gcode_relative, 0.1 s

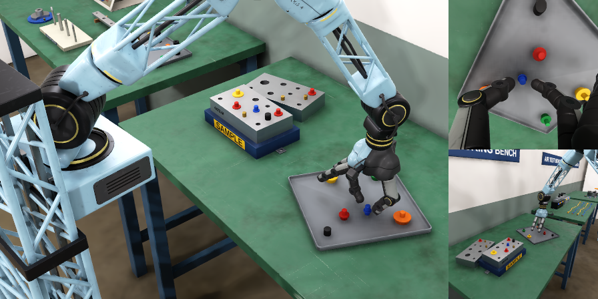R 594 -382 47, 0 7 -100, 0 100 7, 29, tips 0 -27 176, 30 124 157, 0 25 178, -30 125 157. Camera -397 -1077 1040, 51 64 -57, 75 -66 -6

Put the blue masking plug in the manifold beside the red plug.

G91 G1 X-0.2 Y-0.3 Z-2.3 A0.0 B0.0 C0.0 S19.8
M100 (thumb) 0.0 2.3 0.0
M100 (middle) 0.0 -2.0 0.0
